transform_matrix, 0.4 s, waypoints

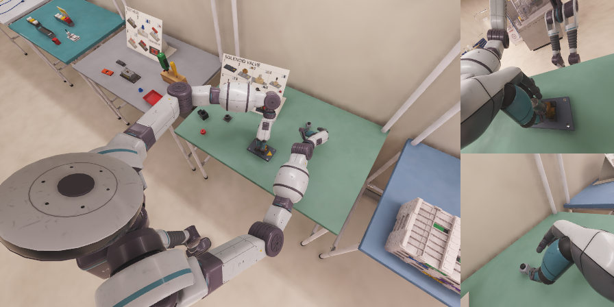R 977 144 928, 39 72 -58, 88 -48 0, 28, tips 21 25 153, 22 91 155, 9 54 93. L 685 227 932, 0 2 -100, 67 75 1, 32, tips 21 -32 153, 34 -84 155, 9 -84 154. Base. Camera 298 -295 1996, 17 46 -87, 87 -49 -9
right matrix: 0.278 0.876 0.394 0.977 0.504 -0.483 0.716 0.144 0.817 0.000 -0.576 0.928; gripper: 0.028; thumb: 0.021 0.025 0.153; index: 0.022 0.091 0.155; middle: 0.009 0.054 0.093
left matrix: -0.746 0.666 0.000 0.685 0.666 0.746 0.016 0.227 0.010 0.012 -1.000 0.932; gripper: 0.032; thumb: 0.021 -0.032 0.153; index: 0.034 -0.084 0.155; middle: 0.009 -0.084 0.154
base: 0.000 0.000 0.000

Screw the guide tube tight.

right matrix: 0.278 0.876 0.395 0.977 0.504 -0.483 0.716 0.144 0.818 0.000 -0.576 0.928; thumb: 0.021 0.024 0.153; index: 0.021 0.091 0.155
left matrix: -0.916 0.400 0.003 0.686 0.400 0.916 -0.002 0.228 -0.003 -0.001 -1.000 0.934; gripper: 0.031; index: 0.034 -0.083 0.155; middle: 0.009 -0.085 0.154
